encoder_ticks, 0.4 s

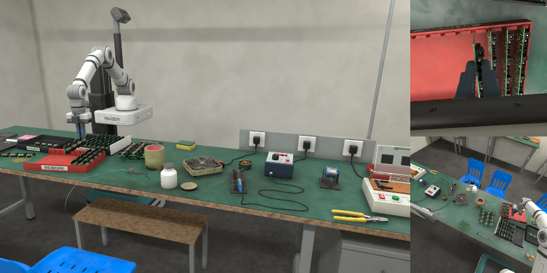R joints 77 50 72 0 57 1, 215 -647 126, 0 -1 -100, 98 21 0, 8. Torso joints 466. Base. Camera 1265 -1793 569, -31 90 -30, 95 32 0
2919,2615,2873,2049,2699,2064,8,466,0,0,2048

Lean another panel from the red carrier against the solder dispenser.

2903,2489,3001,2049,2695,2153,0,466,0,0,2048
